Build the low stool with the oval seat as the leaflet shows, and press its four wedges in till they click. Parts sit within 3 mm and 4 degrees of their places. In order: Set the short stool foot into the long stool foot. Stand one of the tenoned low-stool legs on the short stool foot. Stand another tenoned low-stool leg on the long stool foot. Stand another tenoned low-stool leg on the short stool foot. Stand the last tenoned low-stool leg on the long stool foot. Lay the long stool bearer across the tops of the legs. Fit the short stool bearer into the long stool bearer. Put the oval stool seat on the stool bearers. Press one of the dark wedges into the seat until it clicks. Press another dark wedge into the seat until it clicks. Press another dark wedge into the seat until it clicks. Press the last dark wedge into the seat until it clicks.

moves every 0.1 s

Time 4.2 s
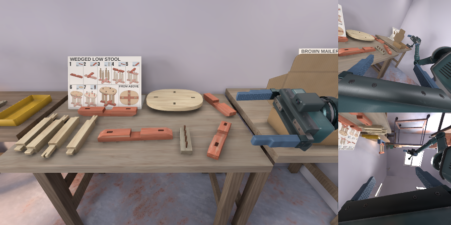C531 R537546323400507505497529404110e592604278 L423558296584508554554479419110e391601209

hold
L500494500
L500485500
L500470500
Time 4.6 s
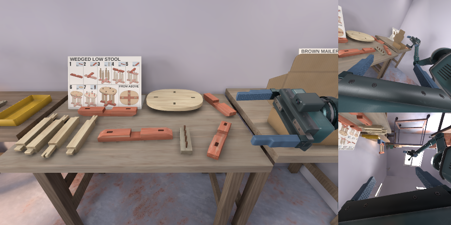C531 R537546323400507505497529404110e592604278 L422554296584508554554479419110e390600210

L500456500
L501449499
L501448499
L500456500
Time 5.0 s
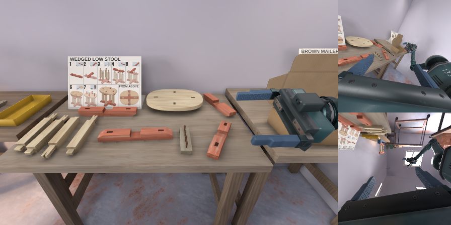C531 R537546323400507505497529404110e592604278 L423532296584508554555479419110e378588217

L500469500
L500482500
hold
hold
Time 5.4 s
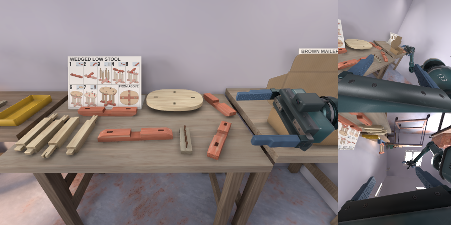C531 R537546323400507505497529404110e592604278 L423526296584508554555479419110e374581219

hold
L500500500
B500500499
B503499494
B508497486
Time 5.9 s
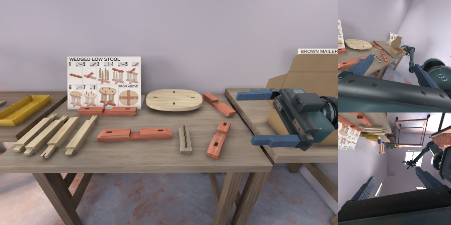C531 R537546323400507505497529404110e592604278 L423526296584507554555479419110e374581219

B513495476
B518493465
B522492456
B526490448
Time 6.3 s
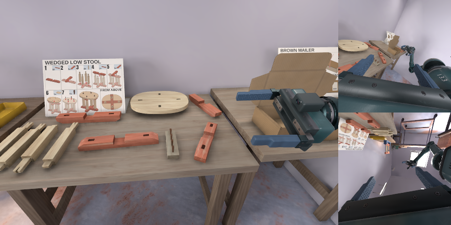C531 R537546323400507505497529404110e592604278 L423526296584507554555479419110e374581219

B530488442
B533486435
B536485428
B537484425
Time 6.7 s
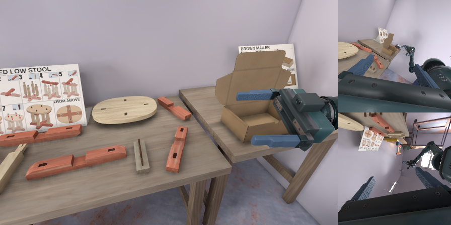C531 R537546323400507505497529404110e592604278 L423526296584507554555479419110e374581219

B539483422
B540482419
B541482419
B541483418
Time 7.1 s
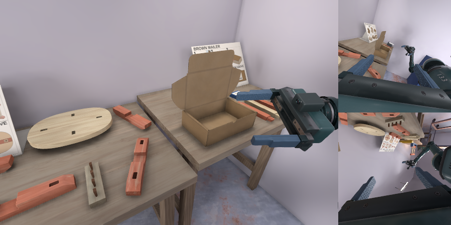C531 R537546323400507505497529404110e592604278 L423526296584507554555479419110e374581219

B539484422
B537484424
B536484429
B533486435
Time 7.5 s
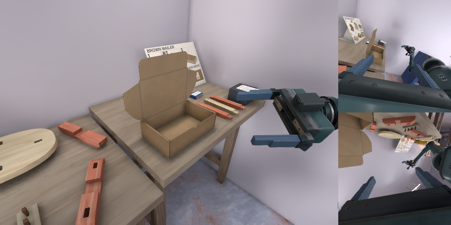C531 R537546323400507505497529404110e592604278 L423526296584507554554479419110e374581219

B530488440
B526490447
B522491455
B518493465
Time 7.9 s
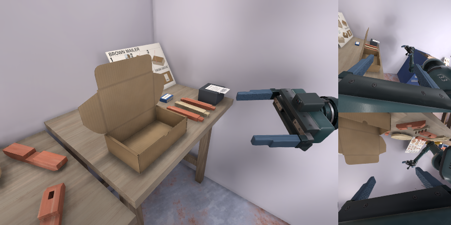C531 R537546323400507505497529404110e592604278 L423526296584507554555479419110e374581219

B513495475
B508497485
hold
hold
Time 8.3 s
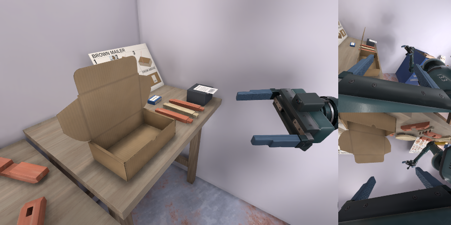C531 R537546323400507505497529404110e592604278 L423526296584507554555479419110e374581219

L499501501500500501460 B500500500
L494506508502498504460
L487512517503496508460
L477520528505495513465
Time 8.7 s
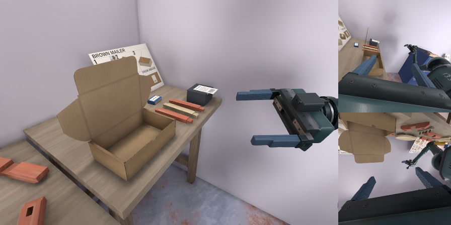C531 R537546323400507505497529404110e592604278 L420528299582511557558484420092e373580219

L469528537506494519500
L467535541506495524500
L466540542504496527500
L467543540501499529500
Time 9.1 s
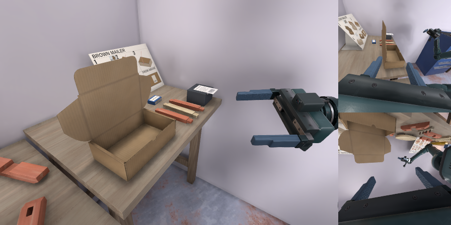C531 R537546323400507505497529404110e592604278 L406543316570532563564510424066e370573223

L467546537499502532500e496484525
L467549534497505533500e500490533
L468550532494507534500e504494537
L469549528492509534500
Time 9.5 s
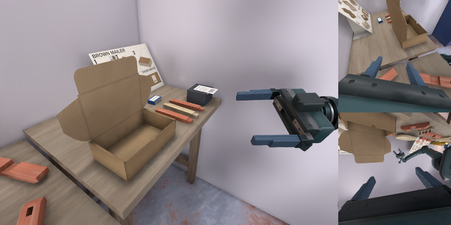C531 R537546323400507505497529404110e592604278 L392564330551565556547534418066e370568236

L469547525491510533500
L469546521490511532500
L469544519489512531500
L468542517487513530500
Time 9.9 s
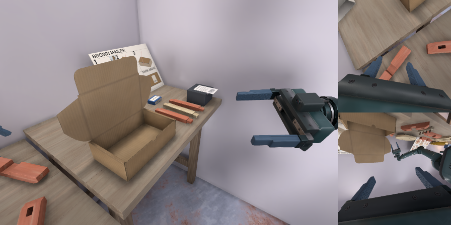C531 R537546323400507505497529404110e592604278 L378583339523590538515535408066e374565250

L467539516485513530500
L467536514484513530500
L468532513484512528500
L474526510487510523500
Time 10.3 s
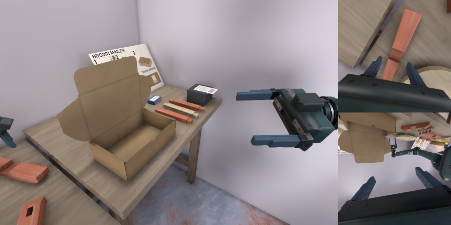C531 R537546323400507505497529404110e592604278 L363599344487598513486511402066e381561265

L482517507491507516500
L490508504495504509500
L497502502
hold
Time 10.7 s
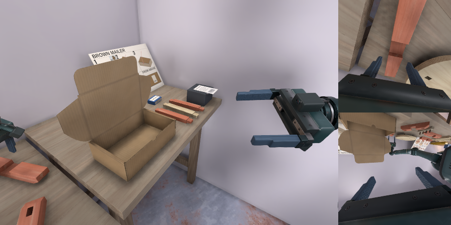C531 R537546323400507505497529404110e592604278 L358603346473596505478499402066e384560270

hold
L496507501
L493514501500500501500
L491521501
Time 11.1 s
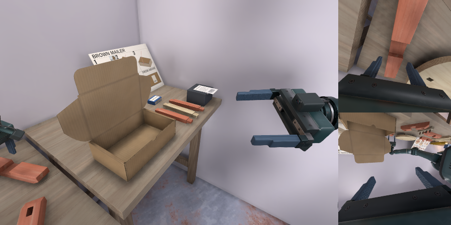C531 R537546323400507505497529404110e592604278 L356606346472596505478499402066e384561270

L492523501
L493521501
L496516501
L498509501
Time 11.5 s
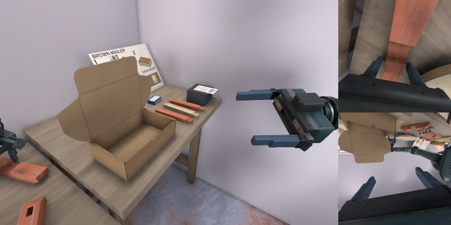C531 R537546323400507505497529404110e592604278 L353615346472596505478499402066e386563271

hold
L500500500
hold
L500500500500500500460
L500500500500500500460
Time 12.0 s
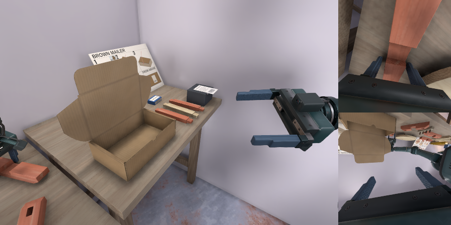C531 R537546323400507505497529404110e592604278 L353616347472596506478499402066e386564271

L500500500500500500460
L500500500500500500460
L500500500500500500460
L500500500500500500490
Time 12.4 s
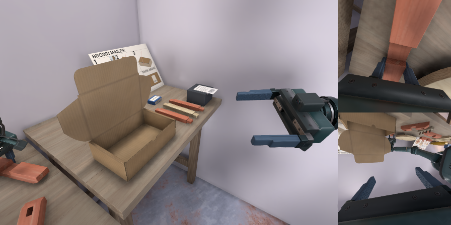C531 R537546323400507505497529404110e592604278 L353615347472596506478499402044e386564271

R499499501 L500498500500500500490
R493495506501502500500 L500488500500500500490
R485490513502504500500 L500474500
R474483521503507501500 L503457500502501499500
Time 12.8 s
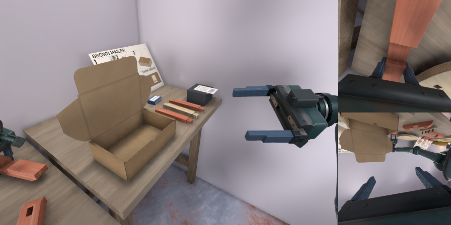C531 R534544325401507508495530405110e592603281 L353611347471596506478499402044e385562270

R465477529505509502500 L507443501503503498500e493483496
R460473532507511502500 L509436501504503497500
R458470534509513502500e480486533 L511434501505504496500
R456468531512513503500 L512434501505504496500
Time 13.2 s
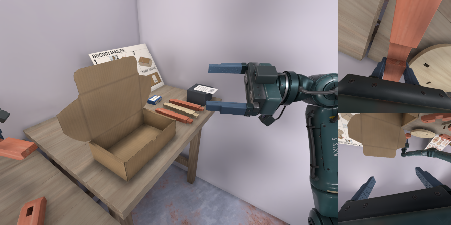C531 R517533339403504523480539410110e586597293 L357585347476596513474506404044e382553269

R455466527517513505500 L514434501506504495500
R456465520524513506500 L516435502506505495500
R458465511530511507500 L517436502506505495500
R464471495535505507500 L521436502507505494500
